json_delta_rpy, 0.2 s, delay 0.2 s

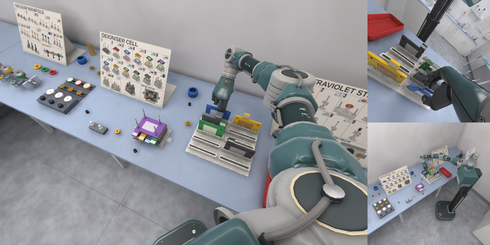R 493 -430 114, 0 0 -100, -62 78 0, 23, tips 15 28 125, 24 65 126, 7 66 125, -10 40 66, -22 39 60. Base. Head -27 55. Camera 118 -38 718, 51 -26 -82, -45 -89 0

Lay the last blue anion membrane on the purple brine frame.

{"arm": {"grip": 0.11, "index": {"index_x": 0.0, "index_y": -0.9, "index_z": 0.1}}}
